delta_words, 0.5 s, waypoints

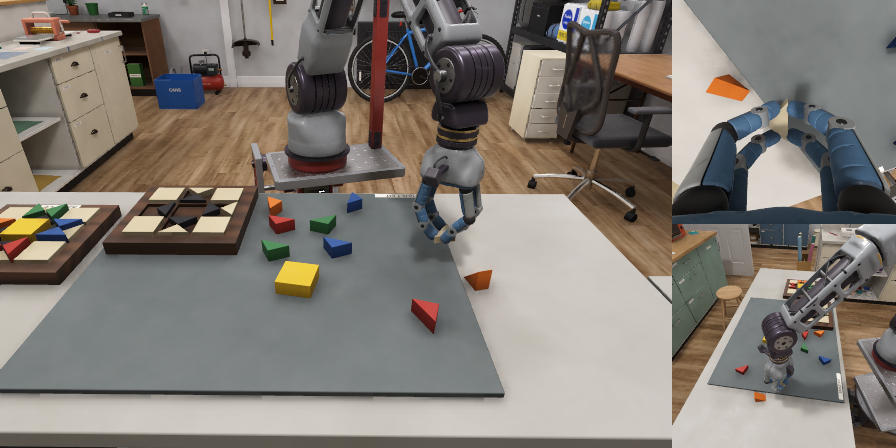R 180 379 635, 0 100 -1, -84 0 54, 6, tips 19 -11 146, 18 11 146, -18 10 146, -18 -12 145. Camera 443, 0 50 86, 100 0 0

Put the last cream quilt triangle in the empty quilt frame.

R left 175 up 13 away 38 tipaway 1 ccw 10 close 6t499507497i500488495m500488495r500512495
